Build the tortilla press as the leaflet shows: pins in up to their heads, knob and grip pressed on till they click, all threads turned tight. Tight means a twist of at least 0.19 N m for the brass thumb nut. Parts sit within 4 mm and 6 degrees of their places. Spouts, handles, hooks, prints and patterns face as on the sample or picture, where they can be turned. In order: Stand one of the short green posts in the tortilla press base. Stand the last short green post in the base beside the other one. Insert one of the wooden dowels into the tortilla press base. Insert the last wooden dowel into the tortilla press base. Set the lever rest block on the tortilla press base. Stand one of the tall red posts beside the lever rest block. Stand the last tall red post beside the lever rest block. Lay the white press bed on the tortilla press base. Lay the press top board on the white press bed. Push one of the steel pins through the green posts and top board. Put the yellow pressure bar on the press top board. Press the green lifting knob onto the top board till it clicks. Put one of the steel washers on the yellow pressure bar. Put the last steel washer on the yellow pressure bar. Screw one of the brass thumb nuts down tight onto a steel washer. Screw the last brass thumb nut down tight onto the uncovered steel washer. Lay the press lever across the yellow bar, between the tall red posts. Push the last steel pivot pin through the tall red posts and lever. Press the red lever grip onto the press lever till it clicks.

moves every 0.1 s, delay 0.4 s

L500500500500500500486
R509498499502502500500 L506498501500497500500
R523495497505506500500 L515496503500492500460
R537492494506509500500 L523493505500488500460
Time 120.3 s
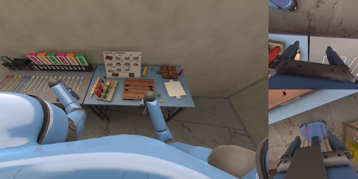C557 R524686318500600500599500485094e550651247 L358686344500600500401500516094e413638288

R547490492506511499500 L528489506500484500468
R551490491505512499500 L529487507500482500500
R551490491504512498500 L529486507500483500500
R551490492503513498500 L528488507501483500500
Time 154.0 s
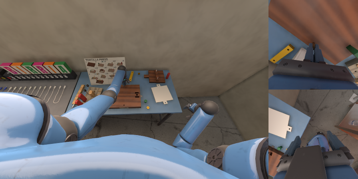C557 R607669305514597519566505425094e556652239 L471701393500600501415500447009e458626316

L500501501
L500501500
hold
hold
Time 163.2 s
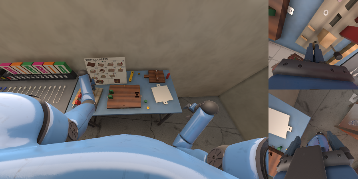C557 R607669305514597519566505425094e556652238 L395694375500600501406500465009e426635302

L548491475500507499500
L547494472500507500500
L546498470501506500500
L545501469503506500500
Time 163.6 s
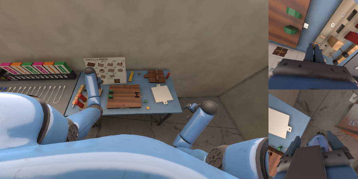C557 R607669304514597519566505425094e556652238 L415684370499600501403500477009e435640296

L545503469504505500500
L544505469503504499500
L544509469500504499500
L545512471497504499500
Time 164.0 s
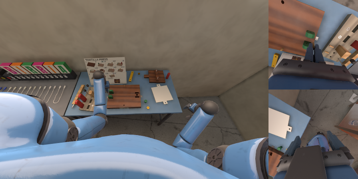C557 R607669305514597519566505425094e556652238 L436682358499600503401500486009e444647283

L545517475496503499500
L543523480496503500500
L533527487497502500500
L522527494
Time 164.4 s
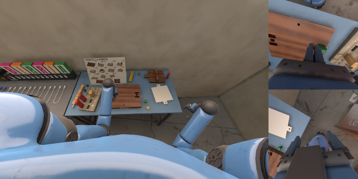C557 R607669305514597519566505425094e556652239 L455685345500600505400500493009e448651267

L510517498
hold
L500500500
hold
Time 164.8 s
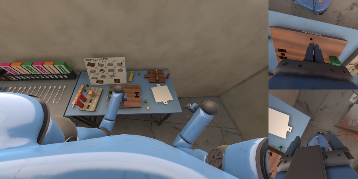C557 R607669305514597519566505425094e556652238 L472695337499600500400499496009e450652262

hold
L500502499
L500504498499500500500
L500505498
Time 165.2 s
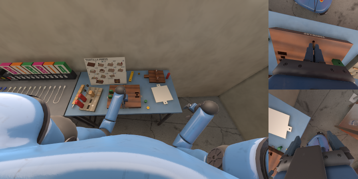C557 R607669305514597519566505425094e556652238 L473698337500600501400500496009e450652261

L500505499
L500506500
L500506500
L500506500
L500507500
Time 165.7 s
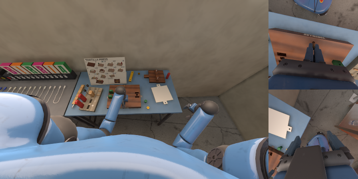C557 R607669305514597519566505425094e556652238 L473699336500600500400500496009e450652261

L500509500
L500509500
L500508500
hold
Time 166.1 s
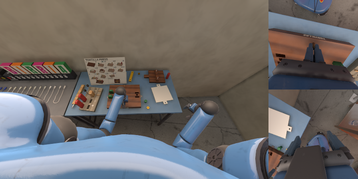C557 R607669305514597519566505425094e556652239 L473701337500600500400500496009e450652261

L500505500
hold
L500500501
hold
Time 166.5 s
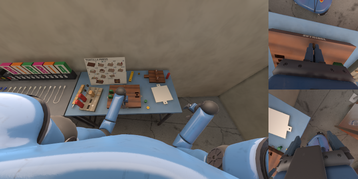C557 R607669305514597519566505425094e556652239 L473703337500600500400500496009e450652261

hold
hold
L500500500500500500500
hold
hold
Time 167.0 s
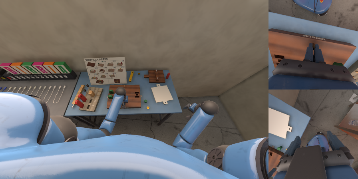C557 R607669305514597519566505425094e556652238 L473703336500600499400500496009e450652260

hold
L500500500500500500510
L500500500500500500506
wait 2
L500499500
L500493500
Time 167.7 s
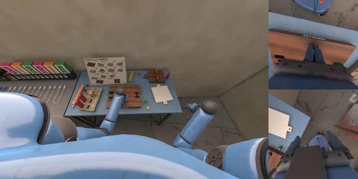C557 R607669305514597519566505425094e556652238 L473703336500600499400500496009e450652261

L500487500501500500500
L500490499
L500496499
hold
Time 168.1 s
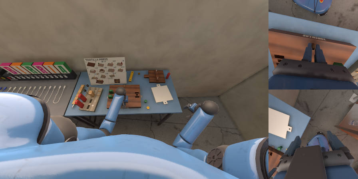C557 R607669305514597519566505425094e556652238 L473703336500600499400500496015e450652261

L500500500500500500485
hold
hold
hold
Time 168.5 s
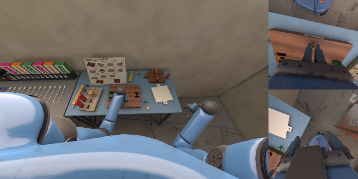C557 R607669305514597519566505425094e556652238 L473699336500600500400500496015e450652260

hold
hold
hold
hold
L500501500
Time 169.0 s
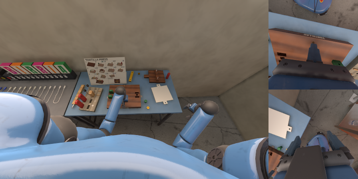C557 R607669305514597519566505425094e556652238 L473699336500600500400500496000e450652260

L500503500
L500504500
L500506500
L500509500
L500511500
L500511500
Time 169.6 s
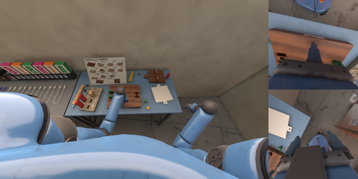C557 R607669305514597519566505425094e556652238 L473699336500600500400500496000e450652260

L500511500
L499511499
L500511499
L500511499
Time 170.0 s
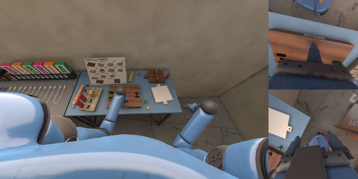C557 R607669305514597519566505425094e556652239 L473701337500600501400500496000e450652261

L500513499
L500515500
L500518500
L500501502499500500500
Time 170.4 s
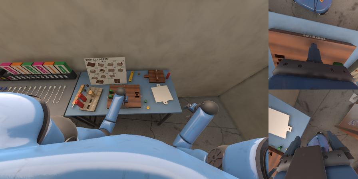C557 R607669305514597519566505425094e556652239 L473703337500600501400500496000e450652261

L500501501
hold
hold
hold
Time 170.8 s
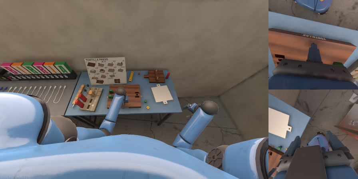C557 R607669305514597520566505425094e556652240 L473703338500600501400500496000e450652262

hold
hold
L500497498
L498490498499501500538
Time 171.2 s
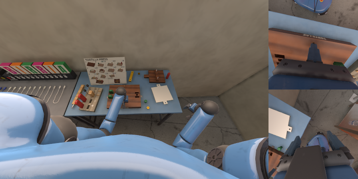C557 R607669304514597519566505425094e556652238 L473702336500600500400500496000e450652260

L488479503
L476471508500502500500
L465473511500502500500
L458479514500502500500
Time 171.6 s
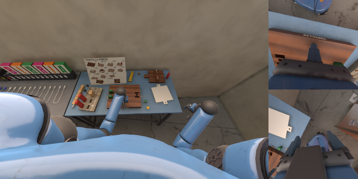C557 R607669305514597519566505425094e556652238 L473702336500600500400500496000e450652260

L454484516501502500500
L453486516502503500500
L453488515502503501500
L453490516503502501500
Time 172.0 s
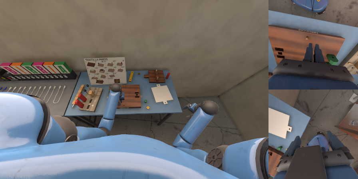C557 R607669305514597519566505425094e556652239 L464691339500600500400500499017e449652263

L452491516503502502500
L452492516502502502500
L452493516500502501500
L452494516498503501500
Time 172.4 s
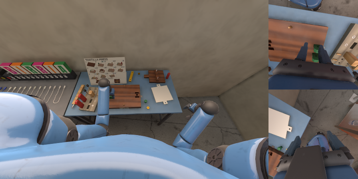C557 R607669305514597519566505425094e556652238 L443685346500600502400500503038e447651269

L452496515497503500500
L452498515496502499500
L452501515498502500500
L454505515500502501500
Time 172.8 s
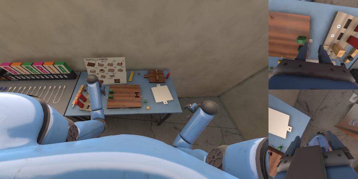C557 R607669305514597519566505425094e556652239 L422681353499600505400499506038e441649277

L465512511500502501500
L478517507
L490512503
hold
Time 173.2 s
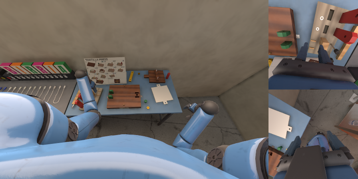C557 R607669305514597519566505425094e556652238 L400681360501600500401501510038e431643289

hold
hold
L502510500
L502519500
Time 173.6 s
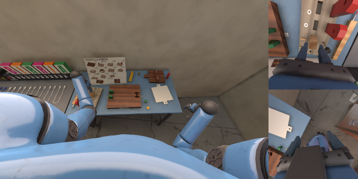C557 R607669305514597519566505425094e556652238 L389686364500600500401500512038e426639294

L501520500
L501518500
L501514500
L500509500
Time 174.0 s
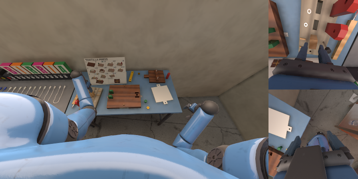C557 R607669305514597519566505425094e556652238 L389688364500600500401500512038e426640293

L500504500
hold
hold
L500500500500500500462
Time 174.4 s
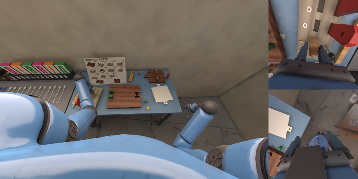C557 R607669305514597519566505425094e556652238 L390696364500600500401500512038e427640293

hold
hold
hold
hold
hold
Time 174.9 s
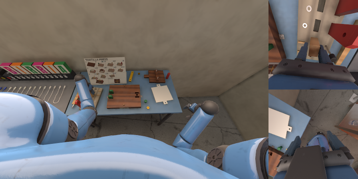C557 R607669305514597519566505425094e556652238 L390697364500600500401500512038e427640293

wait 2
L500485499
L502471499500501500500
L512464500500507500500
L524463499500513500500
L536468499502516501500
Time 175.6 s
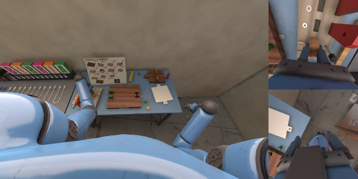C557 R607669305514597519566505425094e556652238 L390697364500600500401500512029e427640293

L545475501505517502500
L550482501506517502500
L552488501505517502500
L553493500504518501500
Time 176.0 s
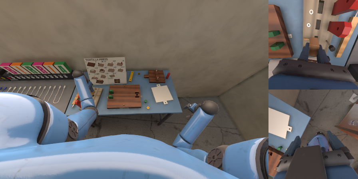C557 R607669305514597519566505425094e556652238 L395683364499600501403499522029e429641292

L553496500503518500500
L554499500501517500500
L554501501500517500500
L554503501500517500500
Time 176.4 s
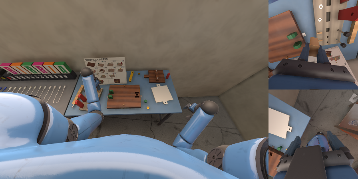C557 R607669305514597519566505425094e556652238 L416674364497600509412493547029e438645287

L553504501500517500500
L553505500498518500500
L553506499496517500500
L553507500495517500500
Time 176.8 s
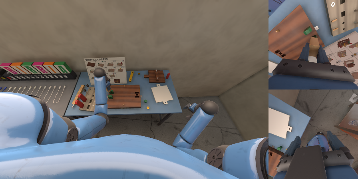C557 R607669305514597519566505425094e556652238 L441673364499599512428491568029e446647284

L553508501495517501500
L552509501495517501500
L552510501496517501500
L551512501497517501500
